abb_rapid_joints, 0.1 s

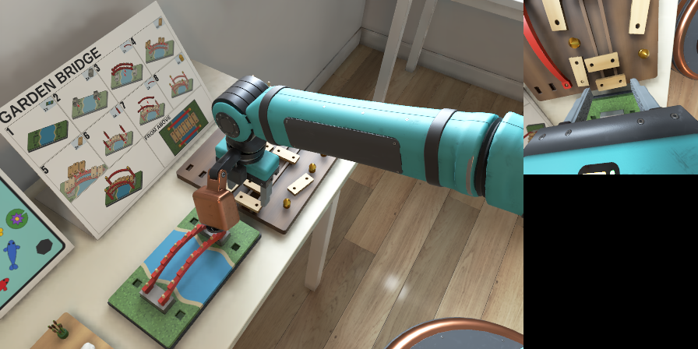R joints 16 2 107 0 70 -94, 643 -170 64, 1 0 -100, -98 21 -1, 68. Camera 427 311 786, 22 -58 -79, -94 -35 -1
MoveAbsJ [16.2,2.4,107.2,-0.1,69.8,-94.3], vmax, fine, tool0;
g_MoveTo 68.1;

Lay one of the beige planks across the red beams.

MoveAbsJ [16.2,2.5,107.5,-0.2,69.4,-94.2], vmax, fine, tool0;
